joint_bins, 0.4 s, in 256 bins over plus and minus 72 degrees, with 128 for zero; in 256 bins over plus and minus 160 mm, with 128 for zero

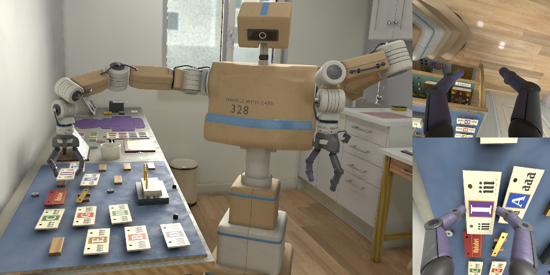R joints 104 61 -129 48 -72 23 -42, 360 -640 56, 0 0 -100, -50 86 0, 54, tips 0 -36 146, 0 34 146. L joints 121 31 -117 107 -72 20 29, 388 246 151, 0 0 -100, 71 71 0, 68, tips 0 43 146, 0 -42 147. Torso joints 491. Base. Camera 1524 226 518, -94 -27 -22, -29 96 3

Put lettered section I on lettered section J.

148 139 136 184 114 109 168 79 128 128 128 128 128 128 128 128 128 128 128 128 128 137 128 128 128 128 128 128 128 128 128 128
